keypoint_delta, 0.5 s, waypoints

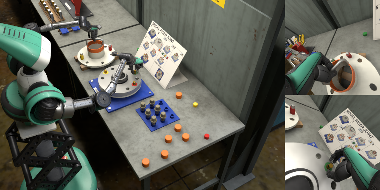R -55 1283 1544, 4 100 4, 51 -6 86, 31, tips 15 25 125, 24 70 125, 7 70 125, -10 41 66, -22 40 59. L -344 1227 1817, -1 100 0, -27 0 -96, 0, tips 17 -41 123, 16 -55 125, 5 -52 124, -12 -51 121, -27 -51 109. Base. Camera 2220, 0 70 72, 100 1 0

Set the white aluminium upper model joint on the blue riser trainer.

R518471450496499494501500502t500499500i500500500m500500500r500500500l500500500 L500477500500499500500499501t502473487i503517493m500506497r501503498l500499500 B500500500
